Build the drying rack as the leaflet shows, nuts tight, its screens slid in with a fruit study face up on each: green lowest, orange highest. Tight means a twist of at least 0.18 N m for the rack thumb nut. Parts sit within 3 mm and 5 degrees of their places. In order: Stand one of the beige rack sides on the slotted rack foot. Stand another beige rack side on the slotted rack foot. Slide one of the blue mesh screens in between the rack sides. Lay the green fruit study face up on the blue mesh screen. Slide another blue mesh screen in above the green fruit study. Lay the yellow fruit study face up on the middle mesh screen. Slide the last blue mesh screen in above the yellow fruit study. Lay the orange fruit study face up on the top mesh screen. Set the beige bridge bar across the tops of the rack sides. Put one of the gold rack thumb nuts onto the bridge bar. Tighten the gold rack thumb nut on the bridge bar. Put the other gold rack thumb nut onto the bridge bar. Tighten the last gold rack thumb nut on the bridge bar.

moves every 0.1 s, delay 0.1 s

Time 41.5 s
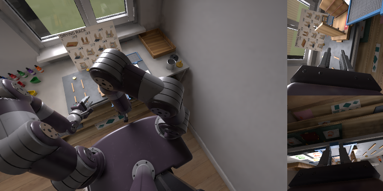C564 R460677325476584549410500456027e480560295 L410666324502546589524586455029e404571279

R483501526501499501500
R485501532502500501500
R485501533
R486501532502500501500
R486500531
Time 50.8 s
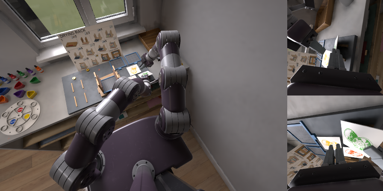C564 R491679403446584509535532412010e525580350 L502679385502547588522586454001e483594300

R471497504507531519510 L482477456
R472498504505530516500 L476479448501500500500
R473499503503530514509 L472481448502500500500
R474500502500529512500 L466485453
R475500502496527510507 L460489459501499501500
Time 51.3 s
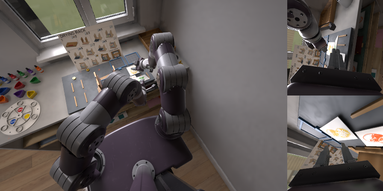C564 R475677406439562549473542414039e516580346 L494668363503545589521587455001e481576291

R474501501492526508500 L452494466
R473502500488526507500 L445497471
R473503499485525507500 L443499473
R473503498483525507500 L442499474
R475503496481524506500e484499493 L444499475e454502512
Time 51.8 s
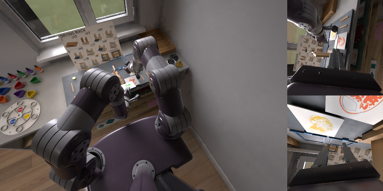C564 R462679408458564564430521432046e500581340 L469665345502545589521587456001e467570289

R475503495480523506500 L447499476
R482502495486515504500 L465500483
L486500493
R500498499499501500500
L501499499
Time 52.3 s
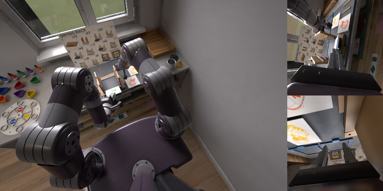C564 R453681406472578556411500455046e492581337 L449665335502545589521587456001e449571292

hold
R500500500 L499499500
R497506505501500501500 L495502510
R494513512 L489505522500499500500
R492517515501500501500 L486507528
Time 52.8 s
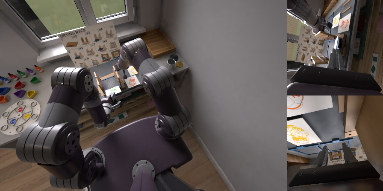C564 R451682408472578556411500455046e491582338 L447665337502544590521587456001e448571293

R492517515 L486506529499499501500
R494512511 L487504527
R496507507 L488502525500500500500
L489502523
R500500500501500500500 L489503521
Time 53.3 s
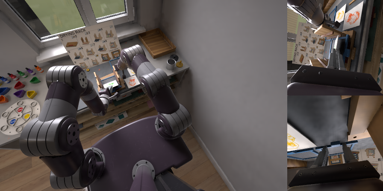C564 R448690414471577557411500455046e489593341 L440668352501545589521587456001e441574296

L492503517
L493503512
L496501507
L499501502
hold
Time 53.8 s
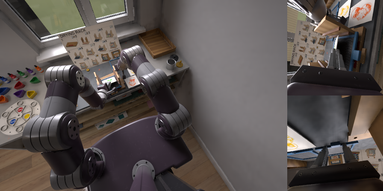C564 R448690414471577557411500455046e489593342 L435670360501545589521587456001e437576298

hold
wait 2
L501499499
R502500500 L502499499
hold
hold
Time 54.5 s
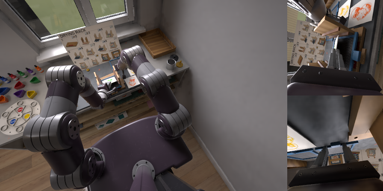C564 R448690415471577558411500455046e489593342 L436671360501545589521587456001e438576299

hold
R500499499500501500460 L500500499
R501498499500501500460 L499500499500501499500
R502491500500500500460 L499500499
R506481499 L500500499500500500519
R520470492
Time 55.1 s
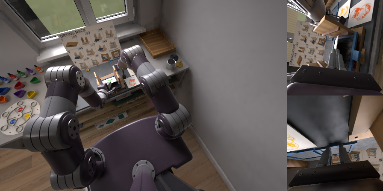C564 R448689415472577557410500456027e489592342 L436671360502545589521587456001e437577298

R533465482499500500500
R537469468498500499500e521457483 L501502497e500500499
R536478457 L502506495
R531487451498501499500 L502507495
R528492448497501499500 L502507495
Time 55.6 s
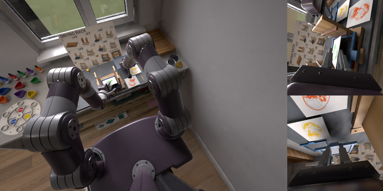C564 R463675403472577557410500455027e498573334 L436673360501545589521587456020e437579299

R527493447497500499500 L502504493
R527492446 L503501491
R527492446498500499500 L504498490
R527492446498500498500 L505497490
R527493446498500498500 L505496490
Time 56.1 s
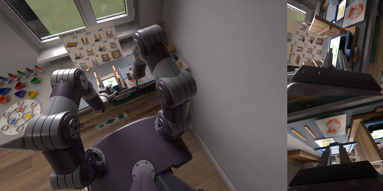C564 R478670375473579554410499456027e505559322 L437675356501545589521587456020e438581299

R526493446498500499500 L505495489
R524493446498500499500 L508491481
R521493448498500499500 L509487475
R513495466 L496484475
L480484479
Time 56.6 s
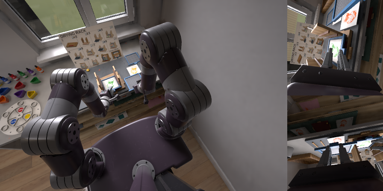C564 R491666347474581552410500456027e511551308 L441672348501545589521587455020e441577296

L471485482
R499500500 L471486483
L482490488
hold
hold
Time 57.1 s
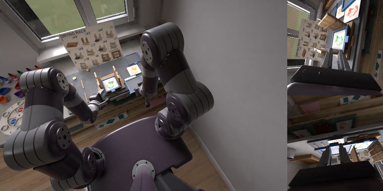C564 R492666345475582551410500456027e512550307 L430664338502545589521587456020e430570289

hold
hold
hold
L499499499
R499499499
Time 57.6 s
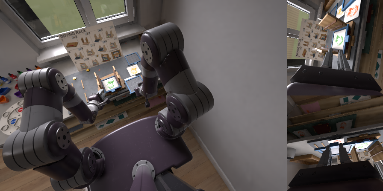C564 R492666345475582551410500456027e511550307 L430664338501545589521587456020e429570289

hold
R500499499
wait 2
R486498482499500500500 L482493487500501500508
R470497466498500499500 L464487474500501500510
R456498464498500499500 L456485468
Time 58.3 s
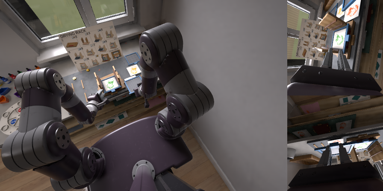C564 R491666344475582551410500456027e509550305 L429664338502545589521587455020e425569287

R452501472 L459487470
R468501485498499500500 L474492482
R488500494
L501498500
R502500500500500501500
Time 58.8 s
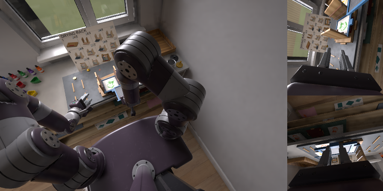C564 R474666331477584549410501456027e498549297 L412658325502545589521587456030e411564275

hold
hold
R483499492e494502490 Le503501496
R467500485
R462501485500500501500
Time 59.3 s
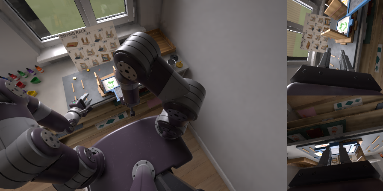C564 R470666330476584549410500456027e496549295 L412658325502545589521587455030e411563273

R465502492501500501500
R473503509502500502500
R481504524504500503500
R485504532504500503500
R486504533504500502500
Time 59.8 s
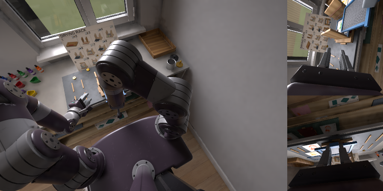C564 R454667331475582552410499457027e486553294 L412657325502545589521587455030e411562273

R485504533505500502500
R486504532505500502500
R489502527504500502500
R491501522503500502500
R493500517
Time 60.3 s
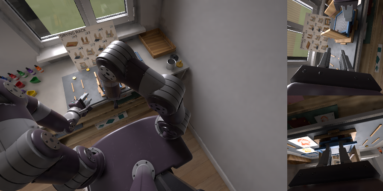C564 R446670347472578557410500457027e482560303 L412657325502545589521587455030e411562273

R495500513
R498499507
hold
hold
hold
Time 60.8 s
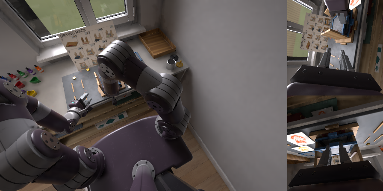C564 R443670353472576558410499457027e481562306 L412657325502545589521587455030e411562273

hold
hold
R502500500
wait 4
R500500500500501499500
hold
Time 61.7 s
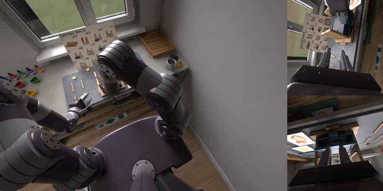C564 R443670353472576558410499457027e481562306 L412657325502545589521587455030e411562273

R500499499500500500515
hold
hold
hold
R502499498
R508496487
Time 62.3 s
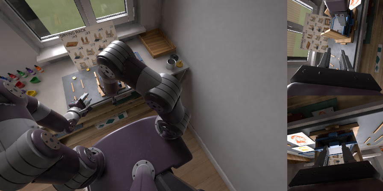C564 R443671353473577558410500457042e481562306 L412657325502545589521587455030e411562273

R516492478501499500493 L505501500
R530491491506494503500 L523509504501500500500
R541492511509489507491 L543517510
R547494521508488508500 L554519515
R548495521506490507493 L556515518
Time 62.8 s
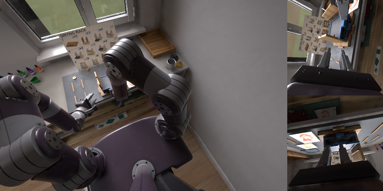C563 R455667351464571561414499450028e489559306 L421661328502544590521587456030e418567281

R545496522504492506500 L556510520
R540497526502493505493 L555506521
R529500535504490506500 L554503522501500500500
R517503544508486507495 L554503523
R504506548510481505500 L554504524
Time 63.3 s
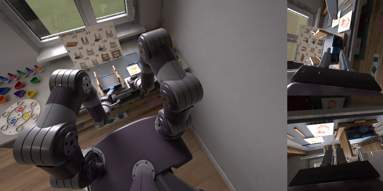C564 R475666365445561557424493435014e510562323 L449667340502544590521588457030e449573292

R494508548512475502493 L554504525500500500500
R489509547514471498500 L552504526
R489510545515468493500 L549504530500500500500
R490511545517466486500 L537506538
R491513546518466480500 L523508548
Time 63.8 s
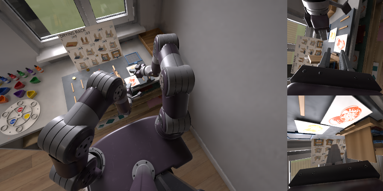C564 R473671390422550537463509408000e521578342 L477670355501544590521588457030e472577292

R491513544514468476500 L507509554
R492513542510471473500 L496509556
R494512540508475471500 L491508556501500500500
R495512537507480471500 L490508552
R497514523505489480500 L492504532
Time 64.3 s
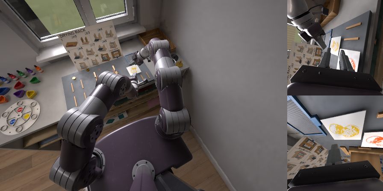C564 R470679413436577506528531409000e516595353 L481675384501543590521588458030e471589301

R497515508 L495500510
R496508499
hold
R498498499501500500500
hold
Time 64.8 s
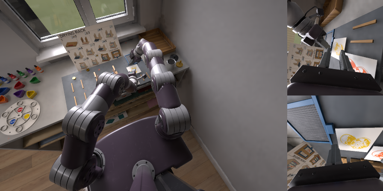C564 R470685419450587504542528414000e512608355 L479676392501543590521588458030e468593304

L499499500
hold
hold
R499498497
R498498496
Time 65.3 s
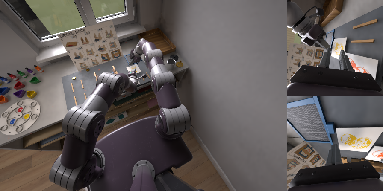C564 R470685420450587505542529414000e512608355 L478676393501543590521588458030e468593304

R498498497
hold
hold
hold
R500500497
R499502496
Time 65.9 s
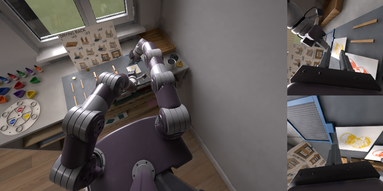C564 R469685419450587505542529414000e512607354 L478676393501543590521588458030e468593304

R499504496
R499504496
R499504496
R500503496500500499500
R500503497
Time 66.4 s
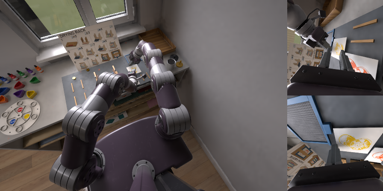C564 R469688418450587505542529414000e511607354 L478676393501543590521588458030e468593304

R500502498
R500502498
R500503498
R499503499
R500499498
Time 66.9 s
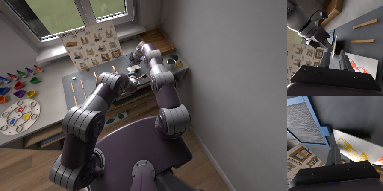C564 R469689418451587504543528414000e511608354 L478676393501543590521588458030e468593304

R500498498
hold
hold
hold
hold
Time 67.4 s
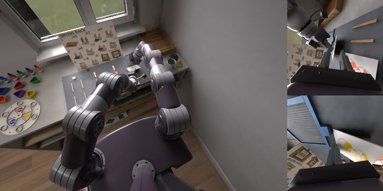C564 R469689418451587504543528414000e511608354 L478676393501543590521588458030e468593304

hold
L499499500
L499502508499501500500
L499505516498501499500
L499507518498501499500
